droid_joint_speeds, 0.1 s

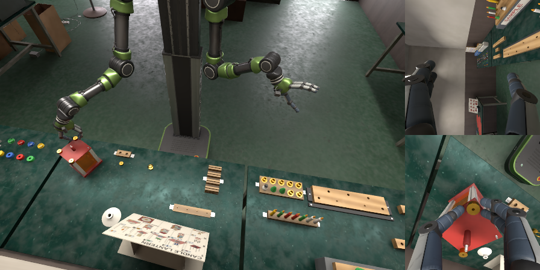R joints 31 12 77 -19 -53 -149, 513 -511 187, -1 0 -100, -58 82 0, 29, tips 0 -24 146, 12 22 147, -12 22 146. L joints 60 -5 132 -1 -85 0, 339 664 512, 49 86 -14, -8 -12 -99, 126, tips 0 75 145, 12 -74 147, -12 -74 147. Torso joints 832. Base. Camera 1081 280 1176, -58 -6 -81, -14 99 3

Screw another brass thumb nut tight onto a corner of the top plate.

[0.00, 0.00, 0.01, 0.01, 0.00, -0.01, 0.77, 0.000, 0.000, 0.000, 0.000, 0.000, 0.000, 0.000, 0.000, 0.000, 0.01, 0.00, 0.01, 0.01, 0.00, 0.00, 0.00, 0.000, 0.000, 0.000, 0.000, 0.000, 0.000, 0.000, 0.000, 0.000, 0.000, 0.000, 0.000, 0.00]
